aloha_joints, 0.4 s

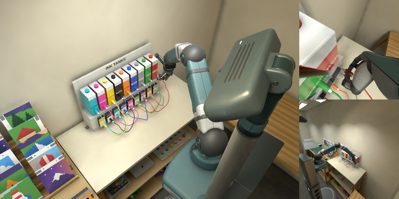R joints 35 54 80 30 69, 606 -342 147, 33 45 -83, -7 -86 -50, 1, tips 19 34 107, 19 55 108, 7 45 62. Torso joints 788. Base. Camera -110 531 1197, 46 -50 -74, -73 -68 1
[0.616, 0.939, 1.401, 0.520, 1.200, 0.01, 0.019, 0.034, 0.107, 0.019, 0.055, 0.108, 0.007, 0.045, 0.062, 0.788, 0.000, 0.000, 0.000]

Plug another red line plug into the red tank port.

[0.595, 1.000, 1.281, 0.579, 1.221, 0.00, 0.019, 0.047, 0.101, 0.021, 0.044, 0.100, 0.007, 0.045, 0.062, 0.788, 0.000, 0.000, 0.000]
